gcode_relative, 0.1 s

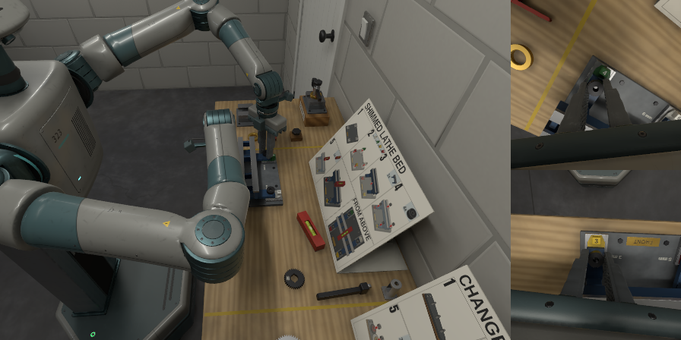R 494 -4 50, 0 0 -100, 11 99 0, 25. L 631 165 51, 0 0 -100, 64 -77 0, 25. Base. Camera 545 -615 769, 4 69 -72, 100 -6 0

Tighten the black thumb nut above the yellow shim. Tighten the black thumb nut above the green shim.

T1 G91 G1 X0.0 Y0.0 Z0.0 A0.0 B0.0 C-11.3 S0.5
T2 G91 G1 X-0.3 Y-0.9 Z0.0 A0.1 B0.0 C-11.4 S0.0
